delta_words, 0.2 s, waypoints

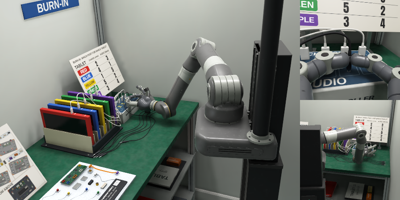R -170 755 1717, -80 -6 59, 59 -2 80, 0, tips 0 -13 158, 30 95 176, 0 10 160, -30 96 175. Base. Camera 854, -2 41 91, 100 6 0

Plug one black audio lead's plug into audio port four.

R down 11 tipaway 0 close 1t500516489i500500500m500474481r500499500 B500500500
